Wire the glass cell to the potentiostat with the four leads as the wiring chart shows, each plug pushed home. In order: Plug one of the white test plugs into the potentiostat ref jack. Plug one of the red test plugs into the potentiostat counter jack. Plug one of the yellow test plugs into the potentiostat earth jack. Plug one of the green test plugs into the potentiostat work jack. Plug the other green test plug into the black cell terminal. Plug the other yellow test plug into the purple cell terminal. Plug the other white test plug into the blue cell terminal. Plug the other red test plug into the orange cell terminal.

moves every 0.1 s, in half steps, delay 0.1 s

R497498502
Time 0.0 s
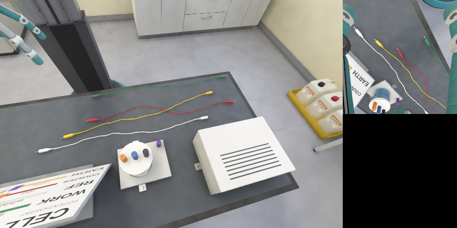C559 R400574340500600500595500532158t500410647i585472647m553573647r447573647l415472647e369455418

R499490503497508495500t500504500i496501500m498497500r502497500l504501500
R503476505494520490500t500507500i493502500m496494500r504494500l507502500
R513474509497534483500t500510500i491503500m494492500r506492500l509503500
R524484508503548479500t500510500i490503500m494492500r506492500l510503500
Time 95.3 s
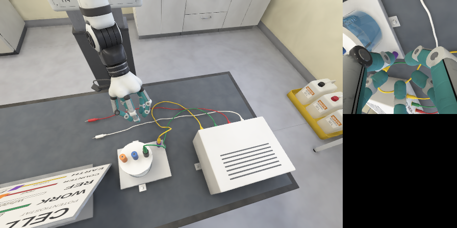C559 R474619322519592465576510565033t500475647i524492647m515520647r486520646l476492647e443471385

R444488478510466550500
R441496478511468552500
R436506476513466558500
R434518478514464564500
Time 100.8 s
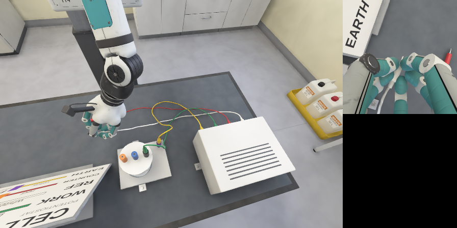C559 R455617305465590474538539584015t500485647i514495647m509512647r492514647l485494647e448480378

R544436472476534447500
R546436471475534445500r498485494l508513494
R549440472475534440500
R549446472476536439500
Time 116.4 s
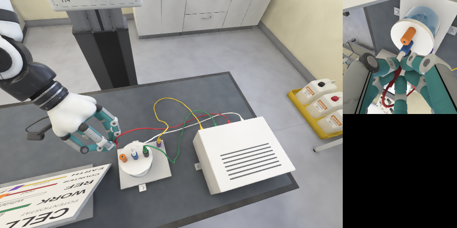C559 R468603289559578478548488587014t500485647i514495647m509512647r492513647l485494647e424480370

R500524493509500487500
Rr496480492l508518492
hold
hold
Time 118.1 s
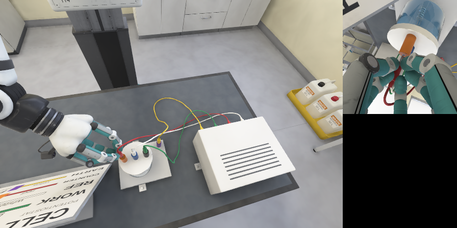C559 R469610287568571485546474585014t500485647i514495647m509512647r492513647l485495647e422489364

R497504502
R498502501
hold
R499500503
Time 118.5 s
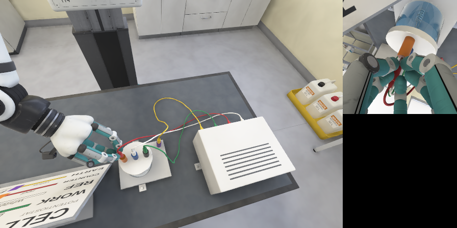C559 R469611287569571485546474585014t500485647i514495647m509512647r492513647l485495647e422490363

Rr495476489
Rl512520489
R498500501
R498504501r495476489l512520488
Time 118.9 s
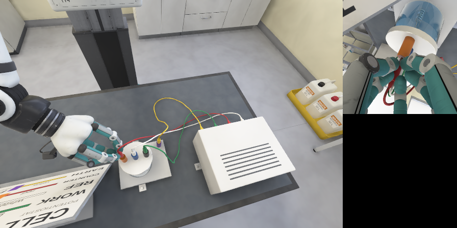C559 R469611287569571485546474585014t500485647i514495647m509512647r491513647l485495647e422490363

R498508501
R498512504
R498514504l513521488
R498514501r495475488
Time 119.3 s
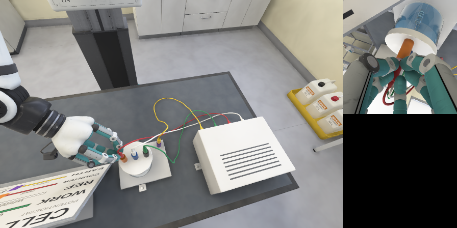C559 R469613287569571485545474585015t500485647i514495647m509512647r490513647l484494647e422491363

R499516503
R499518503l515521487
R501516502r497474487
Rr498474487l516520486
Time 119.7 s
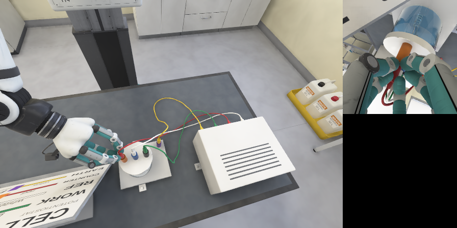C559 R469615287569571485545474585016t500485647i514495647m509512647r489514648l483496647e422492362

Rr499473487l517520486
Rr499473486
R499510503501500502500r500473486l518520486
Rt500498500i502500500m501502500r499474486l516519486
R499508503t500495500i505499500m503505500r497477487l513518486
Rt500493500i506498500m504506500r495479487l510517486
R496508505t500495500i505498500l510517487
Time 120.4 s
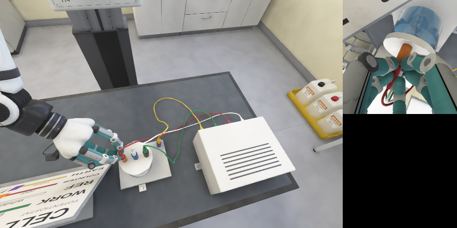C559 R469615287569570485545474585020t500482647i517495646m510514646r488514647l482495647e422492362

R492506505r495480488l510516488
R489504505r497480489
R487504506l512515489
R483502506r499480490
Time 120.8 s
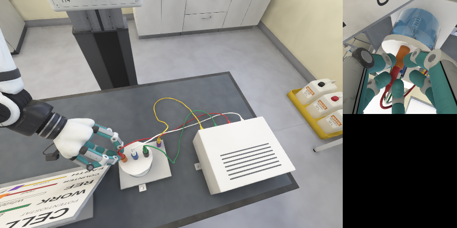C559 R468616287569571485545474585028t500478647i521493646m513518647r484516646l478496646e421492362

R481502507l515514489
R478500507r502479490
R475500509r503478489l518514488
R472498508r504478489l520514488
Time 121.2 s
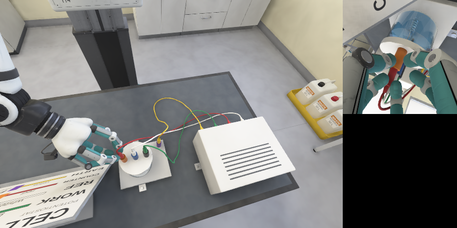C559 R464616289569571485545474585026t500478647i521493647m513518647r483510643l483499643e420492362

R478496507t500498500i502499500m501501500r499499500l499500501
R481496507t500497500i503499500m502502500r499506503l491495504
R478494507r501508503l486493507
R472490508r502507502l489494505
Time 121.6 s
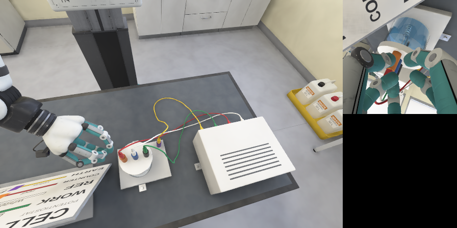C559 R459616289569571485546474585031t500476647i523492646m514519647r482514646l480495644e417491362

R469484510r504507501
R462478512
R460474511r502503500l500499500
R475482509
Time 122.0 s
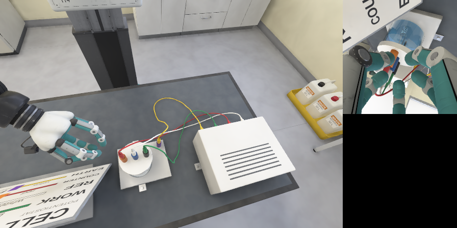C559 R451611291569571485546474585033t500475647i524492647m515520647r486520647l476492646e413487365

R490494504
hold
hold
hold
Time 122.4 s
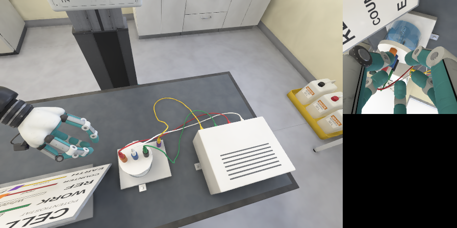C559 R450611292569571485545474585034t500475647i524492647m515520647r486520646l476492646e412487365

hold
hold
R502498503
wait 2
R498498501
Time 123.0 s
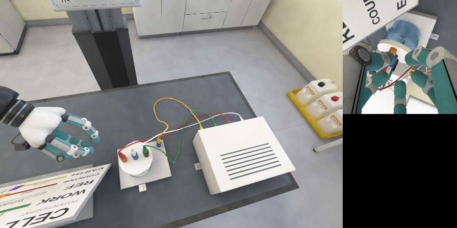C559 R451611292569571485545474585034t500475647i524492647m515520647r486520646l476492646e412487365

hold
R499492503t500496500i503499500m502503500r498503500l497499500
R499482506t500493500i507498500m504506500r495505500l493498500
R496470512t500490500i510497500m506508500r494508500l490497500
R494460520t500489500i511497500m507509500r493509500l489497500
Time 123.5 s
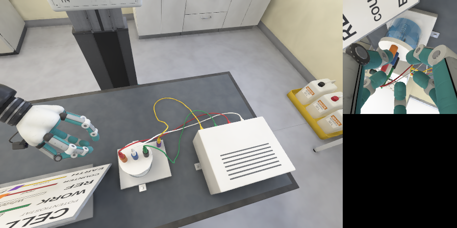C559 R450606293569571485546474585049t500467647i531490646m519526647r481526646l469490646e412484367

R491448531t500489500i511496500m507510500r493510500l489497500
R489438542t500489500i511496500m507510500r493510500l489497500
R488432552m505507500r495507500
R485430559
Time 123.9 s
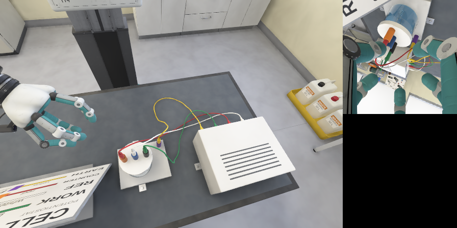C559 R448594301569571484546475585072t500456647i541486647m526535647r474535646l459487646e412473378

R483436563
R485444559i501500500
R487454551
R489466540
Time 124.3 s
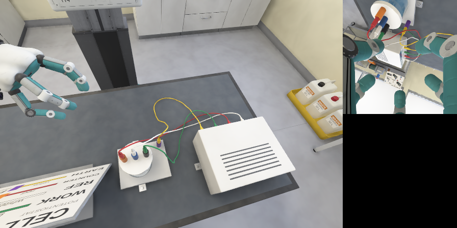C559 R444581315568571484546475585075t500454647i543486647m527537647r473537646l457486646e411462392

R492476529
R496484519
R497490511
hold
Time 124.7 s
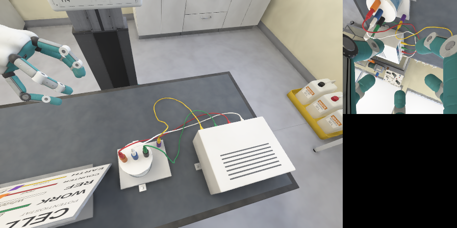C559 R444578318569571485546474585075t500454647i543486647m527537647r473537646l457486646e412460397

hold
hold
hold
hold
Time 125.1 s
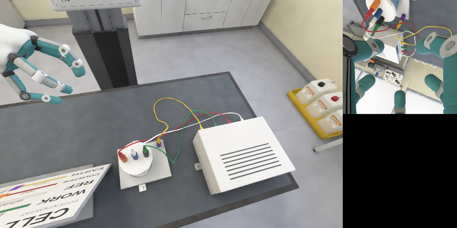C559 R444578318569571485545474585075t500454647i543486647m527537647r473537646l457486646e412460397

hold
hold
hold
hold
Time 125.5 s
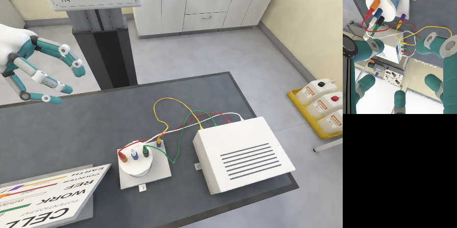C559 R444578318569571485545474585075t500454647i543486647m527537647r473537646l457486646e412460397

done
